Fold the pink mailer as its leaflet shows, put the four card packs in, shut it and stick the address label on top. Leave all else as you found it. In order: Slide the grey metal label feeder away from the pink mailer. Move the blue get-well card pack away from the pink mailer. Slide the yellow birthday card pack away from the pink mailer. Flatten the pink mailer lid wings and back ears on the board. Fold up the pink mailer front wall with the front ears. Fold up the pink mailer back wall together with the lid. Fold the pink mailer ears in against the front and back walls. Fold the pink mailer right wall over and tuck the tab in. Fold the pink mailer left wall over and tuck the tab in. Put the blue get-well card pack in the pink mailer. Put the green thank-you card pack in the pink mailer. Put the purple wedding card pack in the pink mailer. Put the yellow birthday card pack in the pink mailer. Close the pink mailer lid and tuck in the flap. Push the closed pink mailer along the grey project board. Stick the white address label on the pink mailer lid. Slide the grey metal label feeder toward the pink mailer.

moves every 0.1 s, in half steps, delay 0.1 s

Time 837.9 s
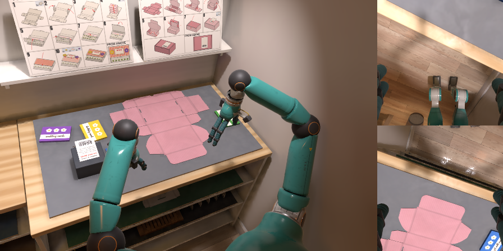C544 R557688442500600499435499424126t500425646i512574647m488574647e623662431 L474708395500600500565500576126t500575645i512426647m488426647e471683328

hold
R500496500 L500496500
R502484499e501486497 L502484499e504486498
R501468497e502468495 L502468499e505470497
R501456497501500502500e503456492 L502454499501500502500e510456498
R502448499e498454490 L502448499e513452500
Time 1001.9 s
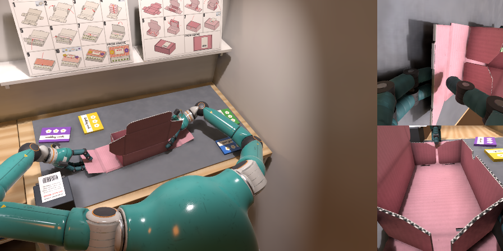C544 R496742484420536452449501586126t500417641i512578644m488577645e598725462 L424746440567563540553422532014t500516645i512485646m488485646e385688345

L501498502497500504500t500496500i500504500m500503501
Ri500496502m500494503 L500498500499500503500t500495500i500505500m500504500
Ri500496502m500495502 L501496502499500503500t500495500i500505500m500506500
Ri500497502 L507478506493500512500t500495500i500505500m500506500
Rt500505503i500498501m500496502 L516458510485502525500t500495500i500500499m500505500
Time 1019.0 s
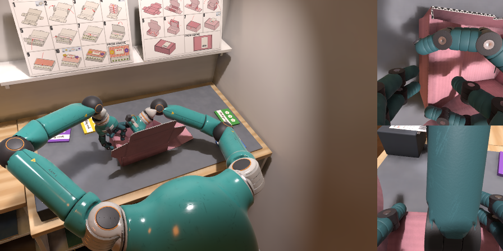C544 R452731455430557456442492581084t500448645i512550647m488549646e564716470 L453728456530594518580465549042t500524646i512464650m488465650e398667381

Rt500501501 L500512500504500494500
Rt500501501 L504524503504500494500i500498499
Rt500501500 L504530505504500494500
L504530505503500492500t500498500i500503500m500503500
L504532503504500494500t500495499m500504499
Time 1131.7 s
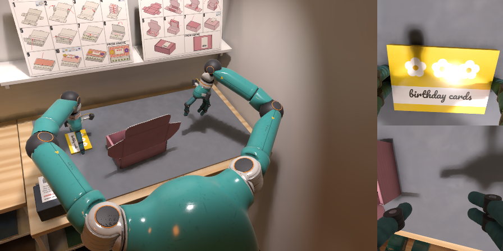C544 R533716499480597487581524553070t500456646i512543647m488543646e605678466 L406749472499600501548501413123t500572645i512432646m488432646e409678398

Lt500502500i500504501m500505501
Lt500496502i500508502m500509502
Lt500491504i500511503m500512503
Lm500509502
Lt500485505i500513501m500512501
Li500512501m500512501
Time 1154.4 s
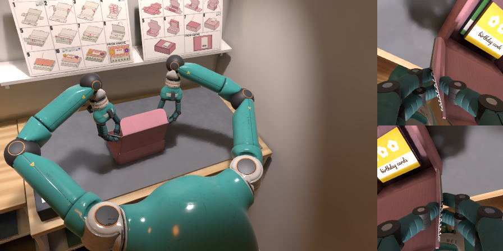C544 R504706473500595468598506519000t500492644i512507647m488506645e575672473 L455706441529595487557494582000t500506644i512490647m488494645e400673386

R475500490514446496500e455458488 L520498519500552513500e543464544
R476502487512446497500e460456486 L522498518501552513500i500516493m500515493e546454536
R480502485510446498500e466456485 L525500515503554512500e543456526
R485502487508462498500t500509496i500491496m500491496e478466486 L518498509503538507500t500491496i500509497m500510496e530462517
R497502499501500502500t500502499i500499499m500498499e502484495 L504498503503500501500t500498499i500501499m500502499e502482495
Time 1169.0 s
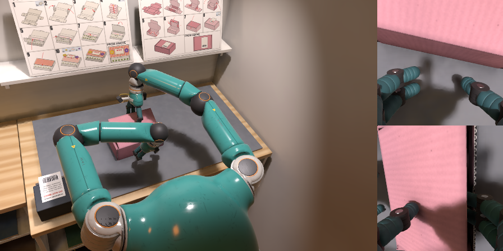C544 R467724486497598481451515586052t500464645i512533647m488534647e535676465 L484739453479590537577492563050t500535645i512467646m488467647e424680410

R494472507547500520500m500496499
R493480508542500518500
R492506511526498512500
R491530513i500495499m500495499
R492546515503500501500t500508499i500493499m500494499
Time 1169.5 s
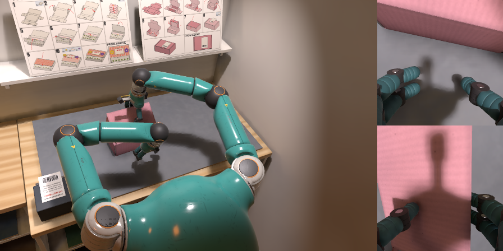C544 R465720489484598513450480585054t500465645i512535647m488535647e548669469 L484738453479590537577492563050t500535645i512467646m488467647e424680410

R492552515t500509499m500492499
R493556512t500510499i500488498m500489498
R494558511t500511500m500487498
R495552509t500512500i500483497m500484497
Rt500513500i500481497m500481497
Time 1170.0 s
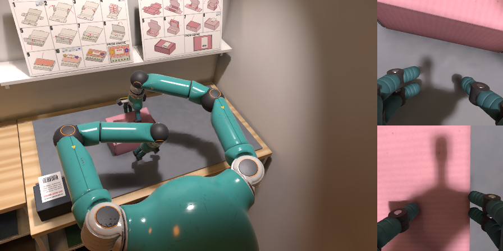C544 R464728491486598510450484585051t500468644i512536647m488537647e544673469 L484739453479590537577492563050t500535645i512467646m488467647e424680410

Rt500494502i500502500m500501500
Rt500489502
Rt500486502
Rt500487502
Rt500488502
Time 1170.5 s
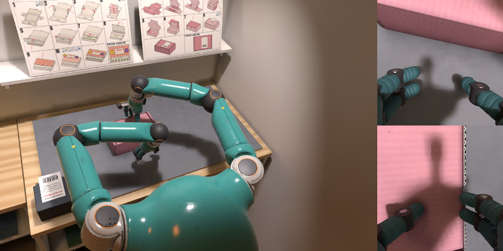C544 R463730492484598514451479585044t500471644i512532646m488532646e546674470 L484738453479590537577492563050t500535645i512467646m488467647e424680410

R500500500t500488502
Rt500488502
Rt500490501
Rt500492501
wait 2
R501508497t500494501
R500512496
Rt500495501
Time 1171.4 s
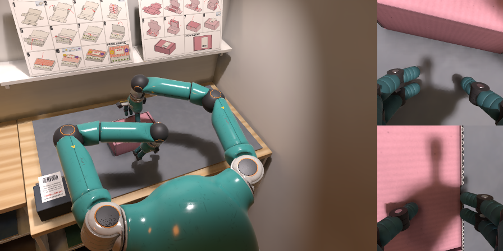C544 R463729492483598515451479585052t500464646i512533646m488533646e546674470 L484738453479590537577492563050t500535645i512467646m488467647e424680410

R498512496
Rt500495501
hold
hold
R499514498t500495501 L503472488
R499516498 L501444475
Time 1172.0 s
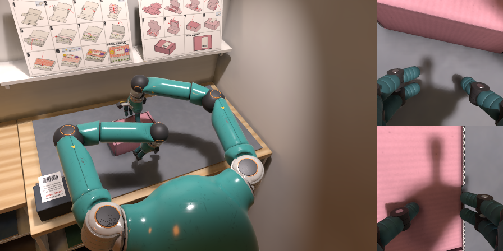C544 R463729492484598514451479585051t500465646i512533646m488533646e546674470 L484738452479591537577493563050t500535645i512467646m488467647e424680410

L485426467
Rt500495501 L461426465498502496500t500496500i500504500m500504500
R499516494 L436440464494504492500t500495500i500505500m500505500
R503516488 L418460466490506489500t500495500m500505500
R508514479 L406480469489508485500t500495500i500505500m500505500
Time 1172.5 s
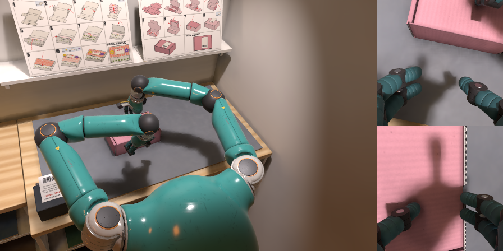C544 R464730491484598514451479584048t500468645i512533646m488533646e546674470 L474720443483592536579491561044t500531645i512470647m488470647e415671402

R511512471 L402490471488508484500t500498500i500501500m500502500
R514512465t500489502 L401494469488508484500t500492498i500506499m500506499e424506390
R519512460t500488502 L401494469488508484500t500497499i500502499m500503499e436504388
R521512459t500487502 L402494471488510484500t500491497i500507498m500508498e451504391
R520512462t500485502 L402494471487510482500t500501501i500500501m500499500
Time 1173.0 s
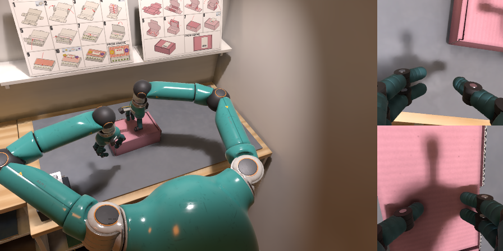C544 R467730484483597515451478584045t500471644i512533646m488533646e550673471 L449718434500597526581485556032t500525644i512476646m488476646e393673374

R519514465 L402494471488508484500i500499501
R516514468t500484502 L402494471488508484500t500504502
R514514473497500499500t500483502 L402496471488510484500
R509514478t500482502 L410496474489510485500
R507516486t500482502 L444498484493506490500
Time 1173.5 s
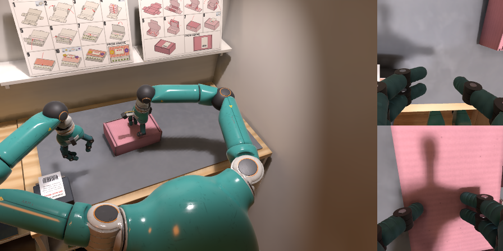C544 R471729476483597515451479585046t500470644i512533646m488533646e555672472 L423716426518597515583477551033t500526645i512475646m488475646e387673350

hold
L498500501
hold
R499518498t500487502
R498516501
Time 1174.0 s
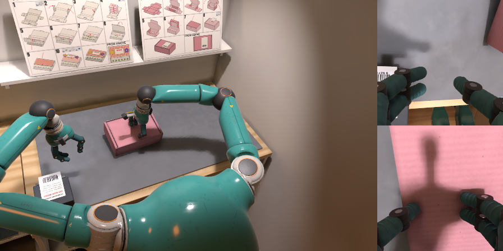C544 R471729475483598514451479585050t500465645i512533646m488532646e555672472 L418716425521597513583476550033t500526645i512475646m488475646e386673347

R497516504t500488502
R496516506t500489502m500501501
R495516509t500491502
R494516510t500492502
R494518510t500493502
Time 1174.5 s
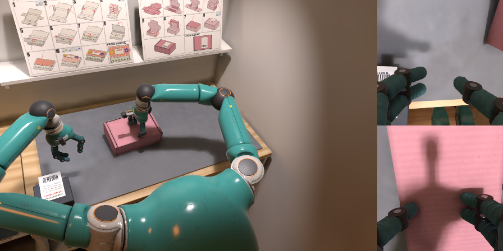C544 R470729477483598514451480585053t500463646i512533646m488533647e554672471 L418716425521597513583476550033t500526645i512475646m488475646e386673347

R494518507t500493501
R496516506t500492501
R499510503
R499506503t500487501i500504500m500503499
R498500501t500480500i500510501m500510500
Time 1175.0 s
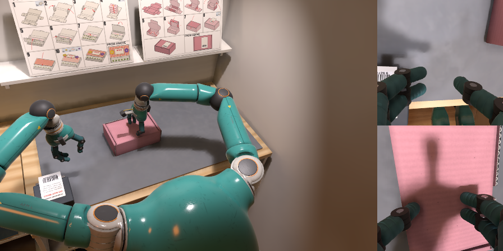C544 R469729479483598514451480585050t500466646i512533646m488533647e553672471 L418716425521597513583476550033t500526645i512475646m488475646e386673347

R498494501t500479499i500510500
R498492501t500482499i500507500m500507500
R499488503t500494499
R498488505499500498500t500507500
R498494505496500497500t500504500i500507500m500507500
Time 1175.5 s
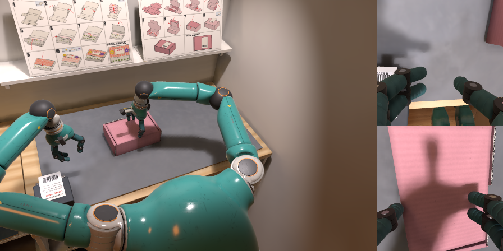C544 R469727480484598514451480585080t500445645i512543647m488543647e553672471 L418716425521597513583476550033t500526645i512475646m488475646e386673347

R497498504t500494500i500516500m500516500
R499500503497500499500t500485500i500522500m500523500
R499500503496500497500t500475500i500526500m500523500
R497502504496500497500t500475496i500528494m500526494
R497502504496500497500t500473489i500528487m500528487
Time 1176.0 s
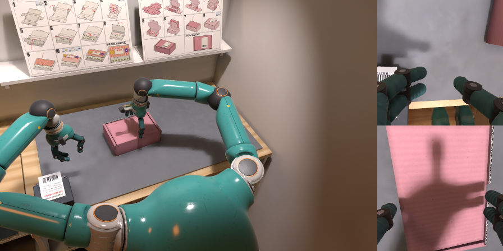C544 R468726481486598511450483585120t500430646i512569647m488567647e551671471 L418716425521597513583476550033t500526645i512475646m488475646e386673347

R499502503t500481488
R499504503497500499500t500487491i500512492
R499504503495500498500
R499504503
R497504504496500497500
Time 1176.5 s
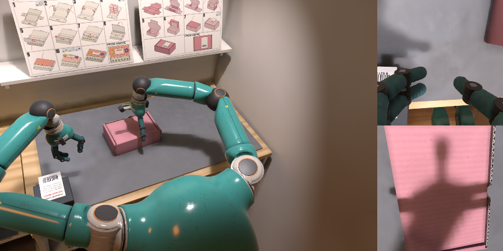C544 R468727481487599507450487586126t500407634i512592635m488591635e549672470 L418716425521597513583476550033t500526645i512475646m488475646e386673347

hold
R499504503496500497500
R500504504
R499504503497500499500
R499502503496500497500
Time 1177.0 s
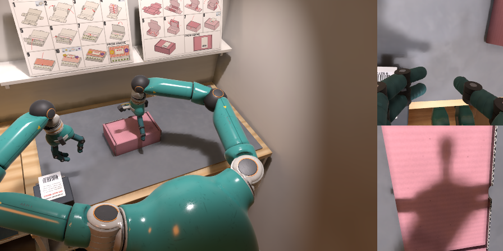C544 R467728482489599505450490586126t500407634i512592635m488592635e548673470 L418716425521597513583476550033t500526645i512475646m488475646e386673347

R497502504496500497500
R497504504497500499500
R499504503497500499500
R499504503496500497500
R499502503496500497500
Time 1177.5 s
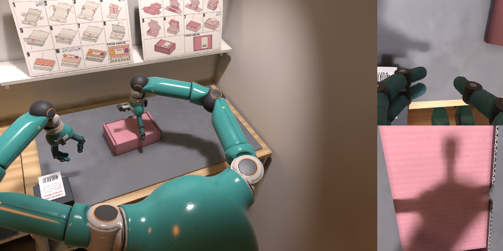C544 R467728483491600502450494586126t500407634i512592635m488592635e546674470 L418716425521597513583476550033t500526645i512475646m488475646e386673347

R499504503496500497500
R499504503496500497500
R497504504497500499500
R499504503497500499500
R499504503495500498500
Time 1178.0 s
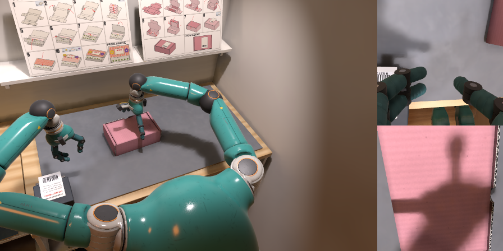C544 R467729483493600499449498586126t500407634i512592635m488592635e544675469 L418716425521597513583476550033t500526645i512475646m488475646e386673347

R499502503
hold
hold
hold
R498526501t500501500i500499500
R498550501500498500500t500506504i500497502m500496503
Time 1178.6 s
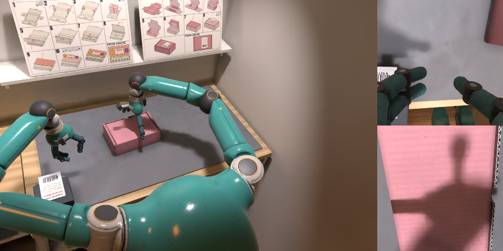C544 R466730484494600497449500586126t500407634i512592635m488592635e543675469 L418716425521597513583476550033t500526645i512475646m488475646e386673347

R500552500i500490508m500490508
R498534501t500509507i500490507
R500516500t500502501i500497501m500498501
Rt500506503i500496501m500496501
R502500499t500502500i500500499m500497500
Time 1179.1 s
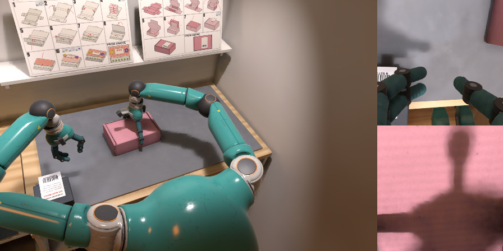C544 R466739484494600497449500586126t500414639i512584640m488587639e542680469 L418716425521597513583476550033t500526645i512475646m488475646e386673347

R500496500t500504502i500497501m500496502
Ri500498502
R500496500t500503502i500497502m500496503
Rt500503502i500497502
Rt500504502i500496502m500495503
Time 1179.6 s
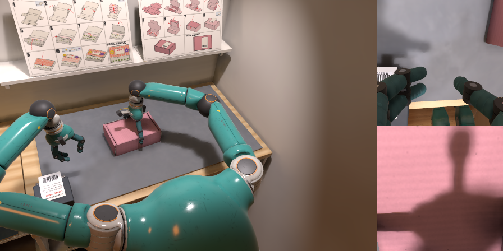C544 R466739484494600496449500586126t500418641i512583641m488584640e542680469 L418716425521597513583476550033t500526645i512475646m488475646e386673347

Rt500505503i500495502m500494503
Rt500506503m500493503
Rt500507504i500494503m500492504
Rt500508504i500493503m500492504
Rt500509504m500492504
Rt500510504i500492503m500490504
hold
R502496495i500492504
R507488486
R517484470500504500500
R527486450500506500500
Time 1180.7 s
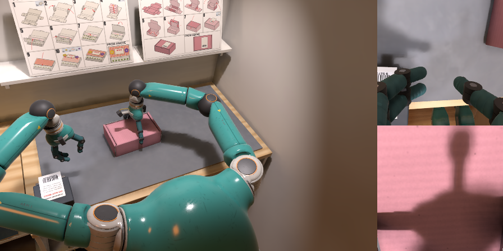C544 R467738483494600496449500586126t500420642i512581642m488582641e543680469 L418716425521597513583476550033t500526645i512475646m488475646e386673347

R532492436500508500500e540482510
R535496433500508500500
R529502444498506501500
R520512462
R509512481
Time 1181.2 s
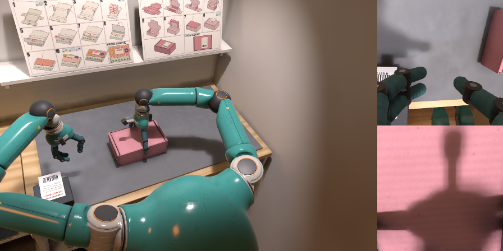C544 R475737468494600497454500589126t500420642i512581642m488582641e553676472 L418716425521597513583476550033t500526645i512475646m488475646e386673347

R504506494
hold
hold
R500500500500502500500t500507503i500494502m500494503 L488488493492474488500
Rt500502501i500498501m500498501 L474478488484450476500
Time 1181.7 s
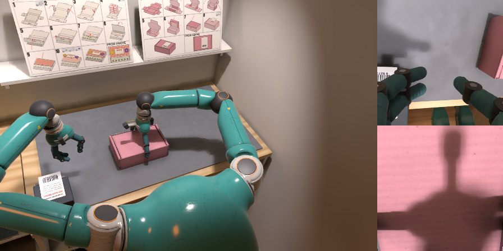C544 R476738465493600497455500589126t500420642i512581642m488582641e554677472 L418716425521597513583476550033t500526645i512475646m488475646e386673347

Rt500499500i500501500m500501500 L468474484480442472500
Rt500498499i500502499m500502499 L468474484478442473500e502486481
Rt500497498i500503498m500503498 L468476484476440473500
Rt500496497i500504497m500504497 L471480485476442473500
Rt500492495i500507495m500507495 L470486483474444473500
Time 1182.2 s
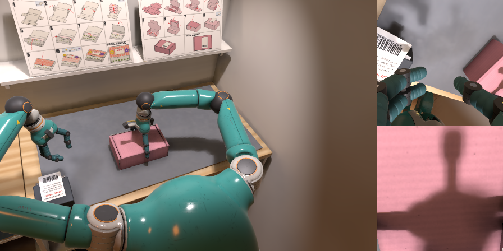C544 R476738465493600497455500589126t500417640i512583641m488585640e554677472 L411709421538592511540473588033t500526645i512475646m488475646e387671342

R500496500t500493495i500507495m500505496 L470488483472444473500
R500472500t500494496m500503498 L469492486468446473500
R500448500500504500500t500504503i500496503m500496503 L471496485466448474500
R506440499500520500500t500510507i500488508m500490508 L471500485466448474500
R514446498499536498500m500489508 L470504483463450473500
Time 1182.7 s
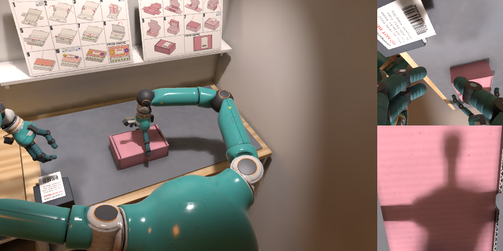C544 R476733465493600497456500590126t500410635i512590636m488590636e555674472 L403706417555583510486497599033t500526645i512475646m488475646e387671339

R518458496500546500500t500511507i500488508m500488508 L471510485460452472500
R520470495500552500500t500510504i500488504m500486505e518470496 L472514487459454473500e500506504
R520478495500554500500t500509503i500488503m500487503 L471516485457454474500
R520478495500552500500t500507502i500488501m500488502 L468518484455456475500
R520478495500552500500i500495500m500494500 L470526483452458474500
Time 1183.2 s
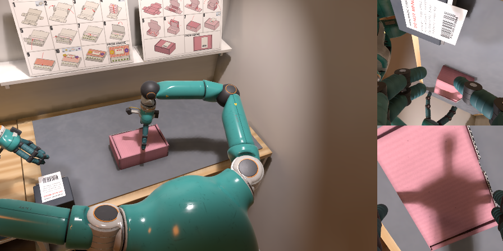C544 R481722464493600500497500600126t500426645i512571647m488571646e559667471 L396708413570571510449540576033t500526645i512475646m488475646e386673339

R519478498500554500500t500504500i500496500m500495500 L471530485452460474500
R518478496500552500500 L471532485451462475500
R520478495500552500500t500503500i500498500 L471536485449464476500
R520480495499554498500t500504500e514474493 L471542485448466474500
R521478497499554498500t500501500i500499500m500498500 L473548486451468475500
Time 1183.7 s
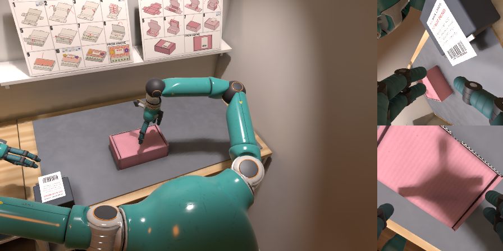C544 R486716463494600504545499589114t500432646i512564647m488563647e563662470 L388716409582556509443578527033t500526645i512475646m488475646e385679344

R521478497500552500500t500506501i500495501m500495501 L480570490466478483500
R520480495500552500500t500506500i500496500m500496500 L490588494481488491500
R518478496500554500500t500511500i500491500m500496500 L496562497
R518480496500550500500i500497499m500497499
R512488497500530500500t500501499i500497499m500496499 L500500500500500500500
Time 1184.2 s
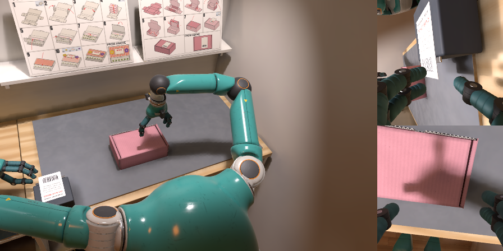C544 R492710462497600506582499557101t500440646i512558647m488558647e567656468 L383733406588547510454588495033t500526645i512475646m488475646e385689350

Rt500499500i500497500m500496500
Rt500500499
R500500500t500503500
Ri500497500m500496500 L503500501t500496500i500504500m500503500
Rt500502500i500497500m500497500 L523504507500498500500i500505500m500504500
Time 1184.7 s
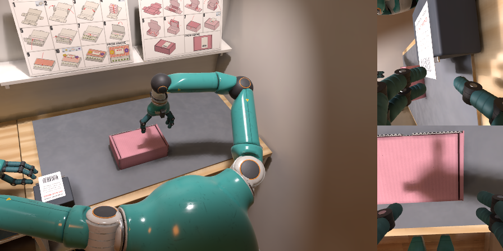C544 R493709462498600507589498545092t500444645i512553647m488554647e568655468 L383733406588547510454588494033t500526645i512475646m488475646e385689351

Rt500510500i500489500m500489500 L541506512t500496500
Rt500511500i500488500m500488500 L543502506500498500500i500501500m500501500
Rt500510500i500488500m500488500 L534500502t500494498i500504499m500504499
Rt500507500i500488500m500488500 L520500500t500495500i500505500m500504500
Rt500505500i500488500m500488500 L509500500i500504500
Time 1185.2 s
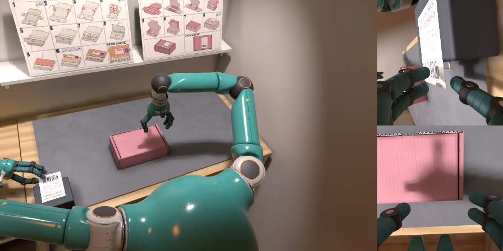C544 R493709462498600507589499545070t500455646i512542647m488542647e568655468 L392734408588547511454588494024t500521645i512480646m488479646e385686345

Rt500505500i500488500m500488500 L504500500t500497501i500504501m500503501
Rt500510500i500490500m500490500 Lt500496501i500504501m500503501
Rt500512500i500495500m500495500 Lt500495500i500505500m500504500
Rt500512500i500496500m500496500 Lt500495500i500506500m500505500
Rt500504499i500495499m500495499 Lt500494500i500506500m500505500
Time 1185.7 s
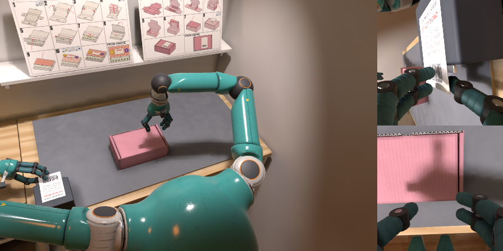C544 R493709462498600507589499545044t500466646i512527647m488527647e568655468 L393734408588547511454588494012t500514646i512486647m488484647e385686344

Rt500509498i500490498m500490498 Lt500495500i500505500m500505500
Rt500502500i500498500m500499500 Lt500495500i500506500m500505500
Rt500508499i500496499m500496499 L500498500t500496500i500501500m500505500
Rt500499501i500505501m500505501 L502488499i500501499m500505500
L505476496t500499500m500505500
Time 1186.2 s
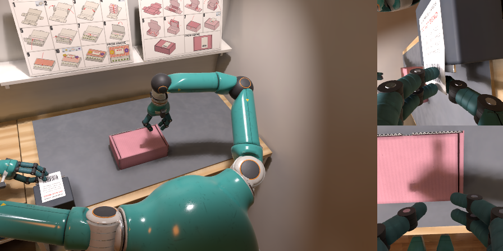C544 R493709462498600507589498545029t500475645i512521646m488521646e568655468 L393733408588547511454588494000t500508646i512491648m488490647e385686344

L505466491t500494497i500509497m500504498
L506460489t500487493i500513495m500508496
L507456486t500481489i500515493m500512493
L509452482i500512495
L510444480t500483491
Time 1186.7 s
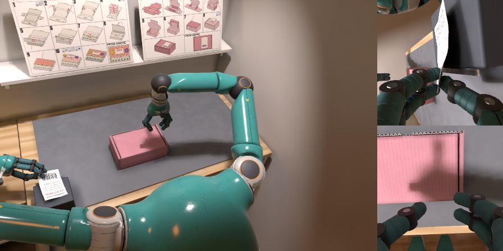C544 R493709462498600507589499545034t500474645i512525647m488525646e568655468 L394724405588547511454588494000t500506645i512494646m488493646e385681339

L510436480
L509432482i500513494
L508436485
L505460491
L500486496
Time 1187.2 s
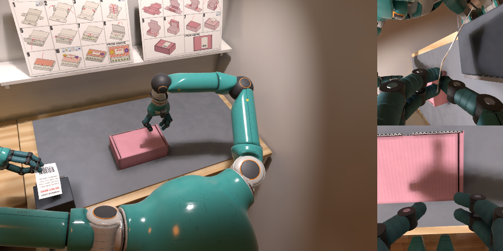C544 R493709462498600507589499545034t500474645i512525647m488525646e568655468 L397708400588547511453588494000t500506645i512494646m488493646e387674331

hold
hold
L531490532507502497500
L560480562513504494500
L574478578516504492500e497500532
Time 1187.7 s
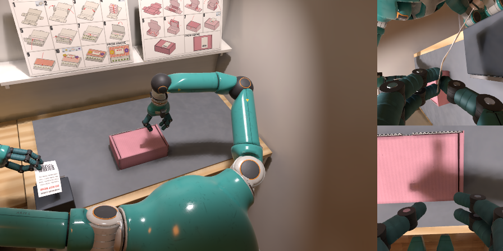C544 R493709461498600507589498545034t500474645i512525647m488525646e568655468 L399705402588546512454589496000t500506645i512494646m488493646e387673332

L575480580517502490500
L577486579517504490500
L577496579515504491500
L576500581516504492500
L576504581518502491500
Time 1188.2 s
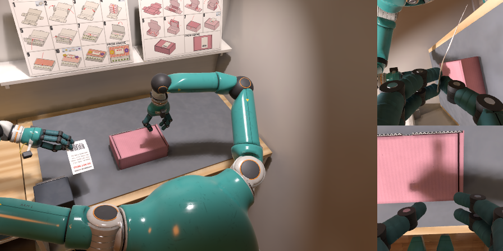C544 R493709462498600507589498545034t500474645i512525647m488525646e568655468 L420701423592536514462592511000t500506645i512494646m488493646e386676343

L577512579517502490500
R496502500 L576518577517502490500
R477508489 L574524578516504492500e514530571
R457516478 L574528578516504492500e519534573
R446518475 L572534579516502492500e524540575
